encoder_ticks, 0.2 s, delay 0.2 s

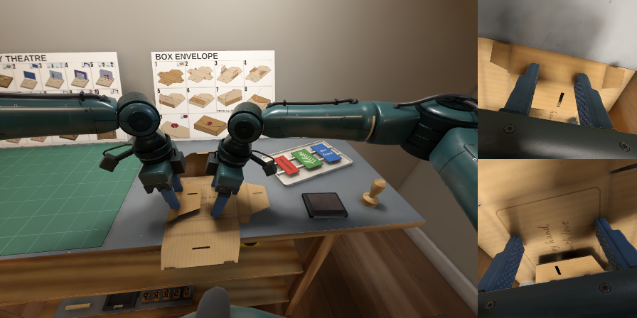R joints 95 25 -95 102 98 -67 -14, 428 14 16, 0 34 -94, -100 1 0, 80. L joints 109 36 -109 107 105 -73 -23, 429 107 29, 0 -10 -100, 100 -1 1, 40. Torso joints 252. Base. Head -6 38. Camera 114 -9 373, 78 -8 -62, -10 -99 0
3129,2332,964,3207,3169,1286,1888,80,3294,2454,812,3271,3246,1212,1783,40,252,0,0,2048,1980,2481

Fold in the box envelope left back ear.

3122,2329,957,3205,3160,1290,1887,80,3342,2493,793,3277,3256,1146,1742,40,251,0,0,2048,1980,2480
